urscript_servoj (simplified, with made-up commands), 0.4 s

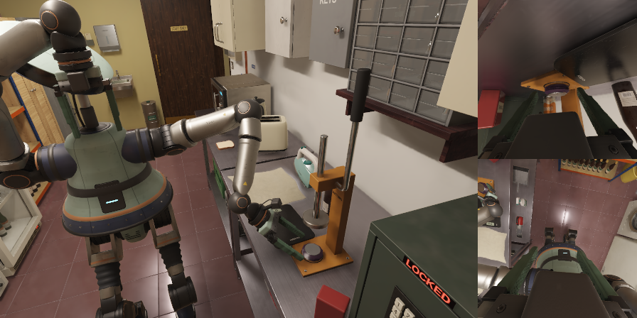R joints 158 -7 -107 55 -20 111 -115, 280 53 452, 0 0 -100, 0 -100 0, 80. L joints -48 125 9 114 37 -66 -46, 453 516 41, 45 65 -61, -83 56 0, 80. Torso joints 246. Camera 946 169 668, -83 29 -48, 35 93 -6
right: servoj([2.7653, -0.1182, -1.8703, 0.9556, -0.3479, 1.9366, -2.0132])
right: rq_move(0)
left: servoj([-0.8367, 2.1767, 0.1563, 1.9946, 0.6448, -1.1449, -0.8091])
left: rq_move(0)
set_torso([0.246])

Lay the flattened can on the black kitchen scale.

right: servoj([2.7657, -0.1173, -1.8702, 0.9567, -0.3476, 1.9365, -2.0130])
left: servoj([-0.9071, 2.1706, 0.1667, 1.8484, 0.6289, -1.0247, -0.8424])
left: rq_move(32)
